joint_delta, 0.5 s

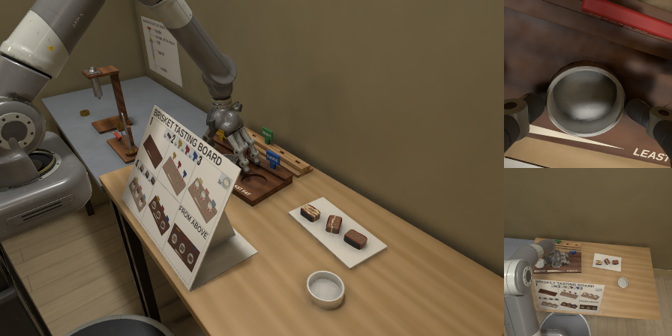R joints -10 41 -5 104 -8 40 66, 603 41 58, 1 -4 -100, 29 -96 4, 78, tips 0 -54 176, 30 95 176, 0 47 178, -30 97 176. Torso joints 833. Base. Camera 34 -770 651, 54 65 -54, 76 -65 -1

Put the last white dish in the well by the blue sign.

R559445495539494516431523t500491500i500528483m500514500r500525482 B500500500
